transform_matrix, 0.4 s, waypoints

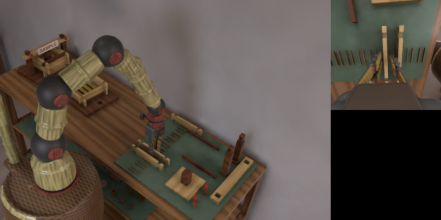R 503 -116 855, 0 0 -100, -100 0 0, 28. Base. Camera -428 -868 2161, 60 45 -66, 64 -77 5
matrix: 0.004 -1.000 -0.005 0.503 -1.000 -0.004 -0.002 -0.116 0.002 0.005 -1.000 0.855; gripper: 0.028
base: 0.000 0.000 0.000

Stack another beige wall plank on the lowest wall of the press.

matrix: 0.004 -1.000 -0.005 0.504 -1.000 -0.004 -0.003 -0.116 0.003 0.005 -1.000 0.855; gripper: 0.007
